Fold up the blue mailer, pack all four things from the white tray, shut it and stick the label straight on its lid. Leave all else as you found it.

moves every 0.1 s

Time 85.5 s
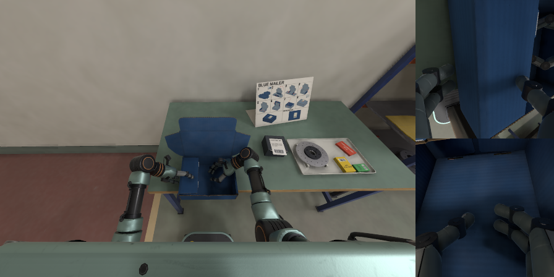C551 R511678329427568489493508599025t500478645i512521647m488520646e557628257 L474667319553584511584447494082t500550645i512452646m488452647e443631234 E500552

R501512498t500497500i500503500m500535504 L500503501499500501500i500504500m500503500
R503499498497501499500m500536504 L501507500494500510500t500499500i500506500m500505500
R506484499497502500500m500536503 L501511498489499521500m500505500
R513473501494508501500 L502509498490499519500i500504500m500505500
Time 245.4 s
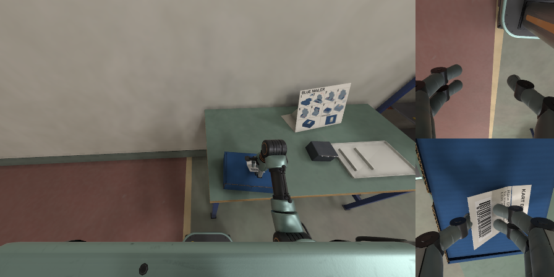C551 R568666332501599512506488599021t500481645i512519646m488519647e570630249 L435722181500597476600500501060t500539645i512462647m488462647e436592166 E500552

R500499500497500500500t500467497m500519499
R500499499497500500500t500474496
R499500498497500501500t500481497m500505500
R500500498496500501500t500490498m500502500
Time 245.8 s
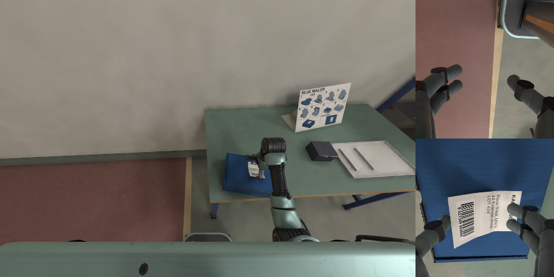C551 R568667332500600507506493600072t500449642i512537647m488537646e570629251 L435722181500597476600500501060t500539645i512462647m488462647e436591166 E500552

R500501499496500500500t500507502
R500502500496500500500t500514504
R500502501496500501500t500514503
R500502501495500501500t500508502
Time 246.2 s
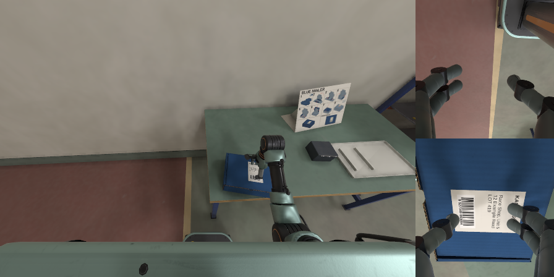C551 R568667332500600501507499600062t500459645i512538647m488538646e570629254 L435722181500597476600500501060t500539645i512462647m488462647e436591166 E500552

R500502500495500500500
R500502500496500500500
R500502499496500500500
R500502499496500500500
